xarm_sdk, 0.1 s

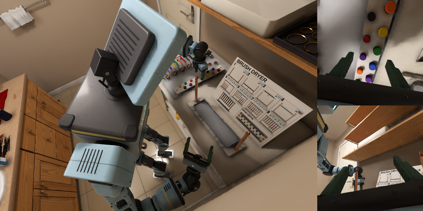R 356 -74 196, 18 71 68, 93 -35 13, 99. L 357 476 82, -1 0 -100, 56 -83 0, 72. Base. Camera 339 -307 906, -24 51 -82, 97 14 -20
right.set_servo_cartesian([356.1, -74.5, 195.7, 10.4, -46.0, -118.3])
right.set_gripper_position(769)
left.set_servo_cartesian([357.4, 476.1, 82.2, -180.0, 0.5, 33.8])
left.set_gripper_position(556)
base.move(0.0, 0.0, 0.0)

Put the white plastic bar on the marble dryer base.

right.set_servo_cartesian([356.3, -74.5, 195.5, 10.4, -46.0, -118.3])
left.set_servo_cartesian([357.4, 475.9, 78.4, -180.0, 0.5, 34.0])
base.move(-0.2, 0.1, 0.0)
